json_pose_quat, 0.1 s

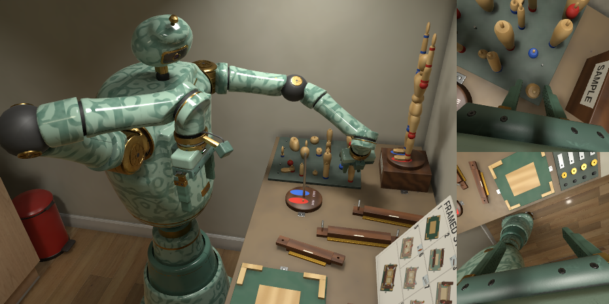R 298 -288 407, 0 0 -100, 0 -100 0, 110. L 567 370 68, -17 42 -89, 92 39 1, 40. Base. Camera 665 -896 953, -36 76 -54, 92 38 -7
{"right": {"position": [0.298, -0.288, 0.407], "rotation": [0.001, -1.000, -0.001, 0.000], "gripper": 0.110}, "left": {"position": [0.567, 0.370, 0.068], "rotation": [0.192, -0.536, -0.812, -0.131], "gripper": 0.040}, "base": [0.000, 0.000, 0.000]}

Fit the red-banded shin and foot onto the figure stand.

{"left": {"position": [0.567, 0.369, 0.065], "rotation": [0.191, -0.536, -0.811, -0.131]}}
